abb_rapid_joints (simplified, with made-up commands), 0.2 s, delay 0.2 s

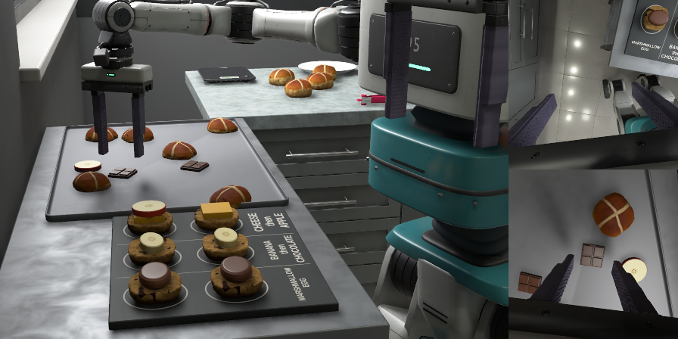R joints 83 77 -77 88 88 -96 -34, 435 -501 57, 0 0 -100, 71 -71 0, 65. L joints 134 60 -96 110 123 -112 55, 345 283 272, 0 0 -100, 0 -100 0, 128. Torso joints 365. Base. Camera 891 872 465, -46 -84 -30, -88 48 0
T_ROB_R: MoveAbsJ [82.7,77.2,-76.6,88.4,88.4,-96.0,-34.2], v10, fine, tool0;
T_ROB_R: g_MoveTo 64.8;
T_ROB_L: MoveAbsJ [134.0,59.9,-95.8,109.9,123.1,-112.0,55.4], v10, fine, tool0;
T_ROB_L: g_MoveTo 128.0;
Set_torso [365.1];
Set_base [0.0,0.0,0.0];

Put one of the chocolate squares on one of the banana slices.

T_ROB_R: MoveAbsJ [81.9,77.0,-76.8,88.6,88.2,-95.0,-34.4], v20, fine, tool0;
T_ROB_R: g_MoveTo 59.8;
T_ROB_L: MoveAbsJ [134.0,59.8,-95.8,109.8,123.1,-112.0,55.4], v10, fine, tool0;
